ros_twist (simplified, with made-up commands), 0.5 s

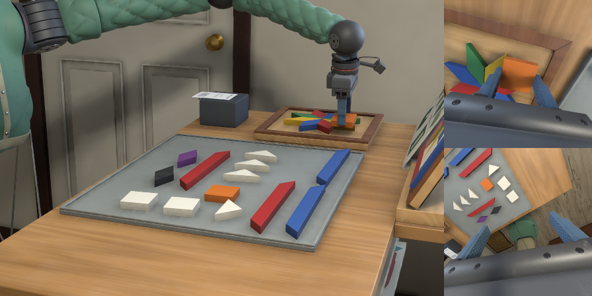R 774 -78 448, 0 0 -100, 0 -100 0, 110. L 818 632 69, -5 14 -99, 32 -93 -15, 56. Camera 1658 -901 508, -60 74 -29, 78 63 0

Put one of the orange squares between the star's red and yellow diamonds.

right_twist: {linear: {x: 0.000, y: -0.001, z: 0.000}, angular: {x: 0.00, y: 0.00, z: 0.00}}
right_gripper: {position: 0.110}
left_twist: {linear: {x: -0.004, y: 0.002, z: -0.041}, angular: {x: 0.00, y: 0.00, z: 0.00}}
left_gripper: {position: 0.046}
